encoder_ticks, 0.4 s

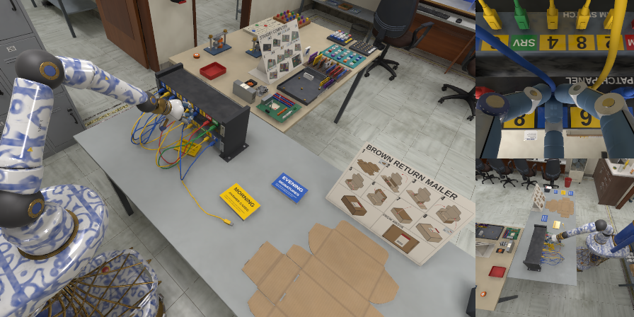R joints -35 43 -28 101 -16 -8 -21, 712 115 187, 75 0 -66, 34 86 38, 3, tips 0 -13 147, 10 3 146, -5 2 145. Torso joints 583. Base. Camera 166 -582 944, 52 38 -77, 67 -74 8
1652,2539,1731,3196,1871,1958,1806,3,0,-13,147,10,3,146,-5,2,145,583,0,0,2048

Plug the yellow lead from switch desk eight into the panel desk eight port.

1490,2477,1595,3307,1949,1984,1817,20,0,-20,147,17,9,146,-16,8,146,584,0,0,2048
